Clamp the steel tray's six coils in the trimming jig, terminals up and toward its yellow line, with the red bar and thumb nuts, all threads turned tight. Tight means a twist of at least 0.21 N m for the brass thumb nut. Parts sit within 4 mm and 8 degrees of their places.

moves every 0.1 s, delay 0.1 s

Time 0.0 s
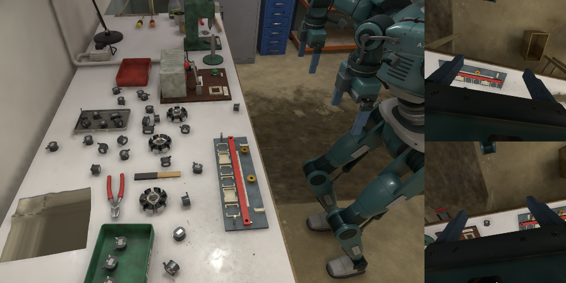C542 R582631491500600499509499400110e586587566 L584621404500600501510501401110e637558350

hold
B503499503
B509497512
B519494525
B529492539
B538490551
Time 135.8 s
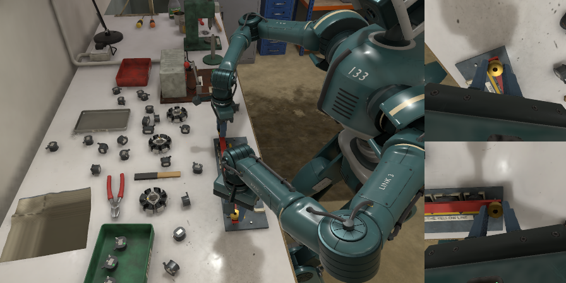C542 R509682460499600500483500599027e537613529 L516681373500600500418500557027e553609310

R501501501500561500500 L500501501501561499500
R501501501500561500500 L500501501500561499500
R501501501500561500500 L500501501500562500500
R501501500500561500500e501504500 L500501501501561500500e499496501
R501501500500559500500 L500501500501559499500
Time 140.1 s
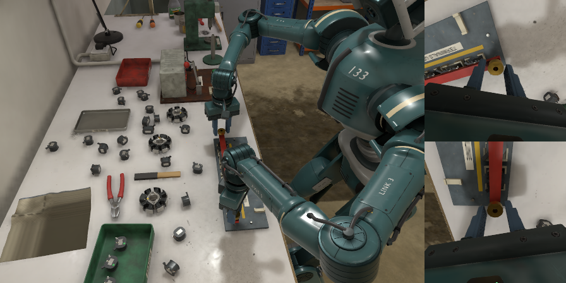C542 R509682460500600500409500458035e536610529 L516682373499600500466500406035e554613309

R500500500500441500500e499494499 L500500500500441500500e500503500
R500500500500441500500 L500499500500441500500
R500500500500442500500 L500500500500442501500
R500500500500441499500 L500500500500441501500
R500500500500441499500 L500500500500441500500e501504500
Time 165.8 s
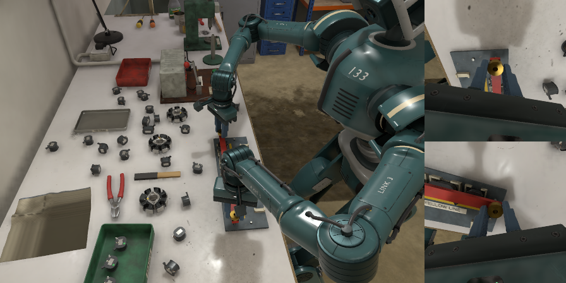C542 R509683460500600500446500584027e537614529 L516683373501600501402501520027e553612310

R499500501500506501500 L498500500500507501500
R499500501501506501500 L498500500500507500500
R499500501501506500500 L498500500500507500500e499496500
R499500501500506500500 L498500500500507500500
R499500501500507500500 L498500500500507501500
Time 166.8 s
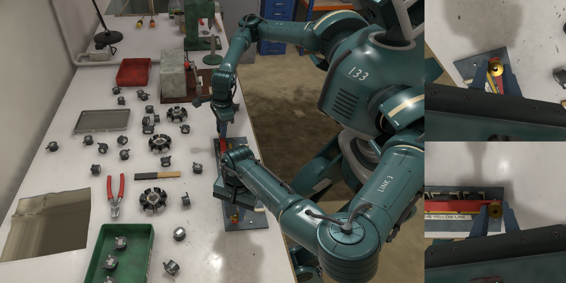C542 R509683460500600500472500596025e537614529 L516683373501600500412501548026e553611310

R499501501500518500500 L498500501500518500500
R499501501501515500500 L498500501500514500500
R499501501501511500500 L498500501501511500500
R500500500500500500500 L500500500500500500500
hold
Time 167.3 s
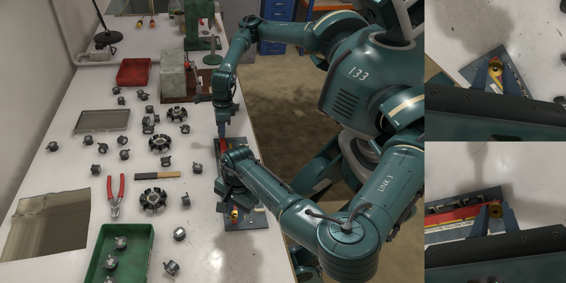C542 R509683460500600500492500600025e537615529 L516683373501600500423501564025e553611310

hold
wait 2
R500500500500500500500
R500500500500506500500
R500500500500514500500
R500500500500519500500
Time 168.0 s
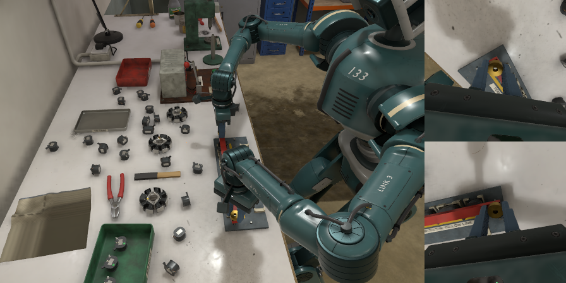C542 R509683460500600500494500600025e537615529 L516683373501600500421501562025e553611310

R500500500500498500500 L500500500500500500500
R500500500500491500500
hold
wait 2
R500500500500503500500 L500500500500504500500
R500500500500506500500 L500500500500508500500
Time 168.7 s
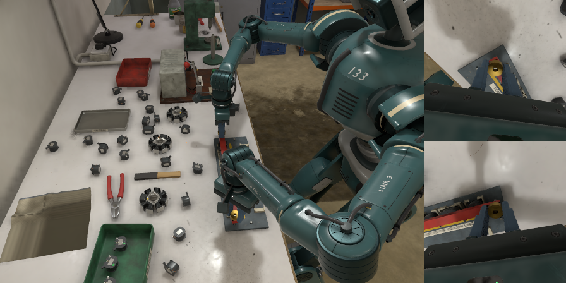C542 R509683460500600500497500600025e537615529 L516683373501600500421501562025e553611310

R500500500500509500500 L500500500500510500500
R500500500500511500500 L500500500500511500500
R500500500500510500500 L500500500500510500500
R500500500500508500500 L500500500500508500500
hold
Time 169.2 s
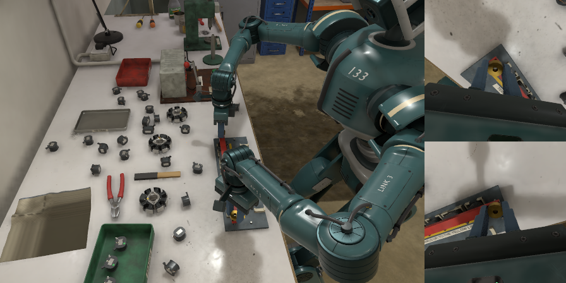C542 R509683460500600500508500600026e538616529 L516683373500600500430500571026e553611310

R500500500500503500500
hold
hold
R500500500500502500514 L500500500500501499514
hold
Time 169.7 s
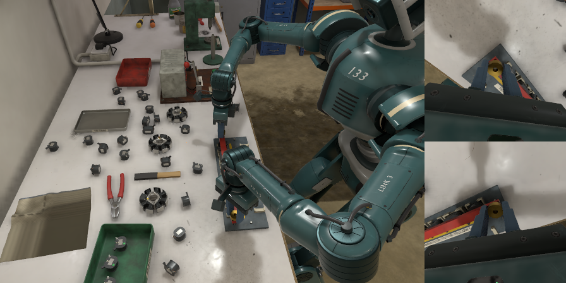C542 R509683460500600500512500599026e538616529 L516683373500600500432500574026e553611310

hold
hold
R500493500500500500520 L500493500500501500520
R500481500 L500481500
R501469502 L501469498
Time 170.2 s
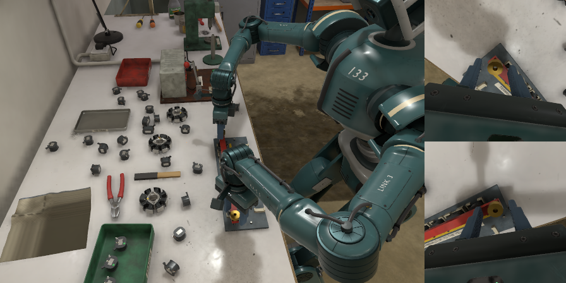C542 R509681460500600500513500599053e538616529 L516681373501600500433501575053e553611310

R502462505 L503462496
R505462511 L507462490
R509465518 L512465483
R512468525 L516468476500499500500e525483482
R514470529 L518470473
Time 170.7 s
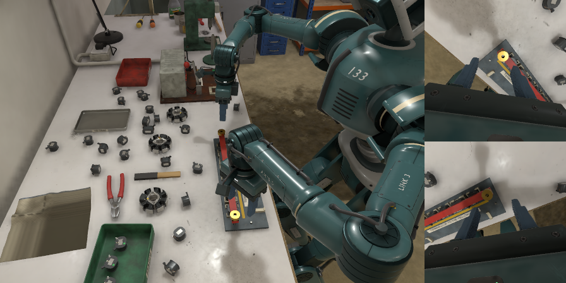C542 R512663466500600500513500599060e541608534 L520662368501600500433500575060e558603305

R514471530 L518470472
R514471530 L519471473
R513474527 L517474475
R511479522 L513479480
R506487514 L508487487
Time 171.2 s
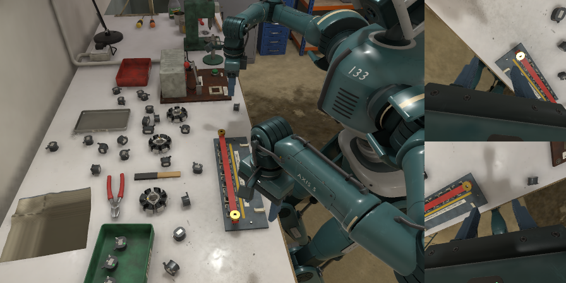C542 R518648480500600499513501599060e555603545 L529648354500600500433500574060e574598295

R503495507 L503494494
hold
R500500500
hold
hold
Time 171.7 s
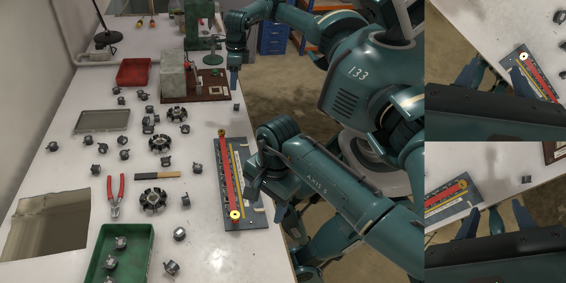C542 R520646483500600500513500599060e558602548 L531645352501600500433500574060e578597294

hold
L500500500
hold
hold
hold
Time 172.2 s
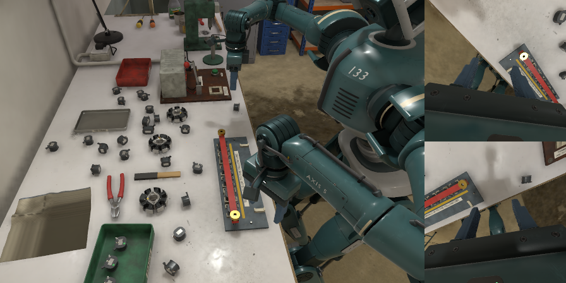C542 R520646483500600500513500599060e558602547 L531645352501600500433500574060e578597294

done
